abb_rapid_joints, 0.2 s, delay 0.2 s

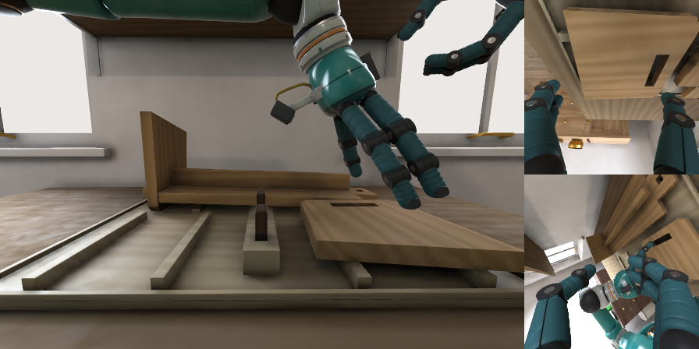R joints 67 103 -17 109 -42 53 -23, 516 -227 273, 39 75 -53, -42 -37 -83, 45, tips 0 -31 146, 12 31 146, -12 31 146. L joints 125 37 -77 98 -77 63 82, 443 -137 98, -4 -43 -90, 100 -8 -1, 126, tips 0 80 143, 12 -79 144, -12 -78 144. Torso joints 355. Base. Head 0 8. Camera 184 0 137, 99 0 -14, 0 -100 0
T_ROB_R: MoveAbsJ [67.3,103.4,-17.1,109.2,-41.8,53.5,-23.0], vmax, fine, tool0;
T_ROB_R: g_MoveTo 44.8;
T_ROB_R: Set_thumb [0.0,-31.3,145.9];
T_ROB_R: Set_index [11.5,30.6,146.4];
T_ROB_R: Set_middle [-11.5,30.7,146.2];
T_ROB_L: MoveAbsJ [124.7,37.4,-77.2,97.8,-76.9,63.4,82.5], vmax, fine, tool0;
T_ROB_L: g_MoveTo 126.1;
T_ROB_L: Set_thumb [0.0,80.1,143.1];
T_ROB_L: Set_index [11.5,-78.7,144.0];
T_ROB_L: Set_middle [-11.5,-78.4,143.8];
Set_torso [355.3];
Set_base [0.0,0.0,0.0];
Set_head [0.0,8.0];

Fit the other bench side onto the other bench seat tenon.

T_ROB_R: MoveAbsJ [67.3,103.5,-17.1,109.2,-41.7,53.5,-23.0], vmax, fine, tool0;
T_ROB_R: g_MoveTo 45.2;
T_ROB_R: Set_thumb [0.0,-31.4,145.1];
T_ROB_R: Set_index [11.5,30.8,146.4];
T_ROB_R: Set_middle [-11.5,30.2,146.2];
T_ROB_L: MoveAbsJ [122.4,37.4,-80.3,100.9,-81.9,59.4,85.7], vmax, fine, tool0;
T_ROB_L: Set_thumb [0.0,79.5,142.9];
T_ROB_L: Set_index [11.5,-79.1,143.8];
T_ROB_L: Set_middle [-11.5,-77.9,144.2];
Set_base [-0.1,0.1,0.0];
